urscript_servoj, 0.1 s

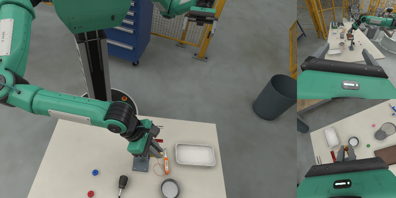R joints 69 19 -72 76 -114 54 4, 757 27 1090, 42 51 -75, 77 -64 -1, 13. L joints -31 37 54 140 105 -60 141, 384 374 1255, 75 -62 -22, -65 -75 -12, 110. Torso joints 796. Base. Camera 975 -173 1752, -53 31 -79, 41 91 9
servoj([1.1987, 0.3369, -1.2539, 1.3344, -1.9868, 0.9366, 0.0644]) # right
rq_move(226) # right
servoj([-0.5367, 0.6515, 0.9415, 2.4519, 1.8349, -1.0420, 2.4584]) # left
rq_move(0) # left
set_torso([0.796])
set_base([0.000, 0.000, 0.0000])

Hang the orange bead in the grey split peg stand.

servoj([1.1954, 0.3444, -1.2537, 1.3411, -1.9854, 0.9363, 0.0622]) # right
rq_move(236) # right
set_base([0.000, 0.000, 0.0003])
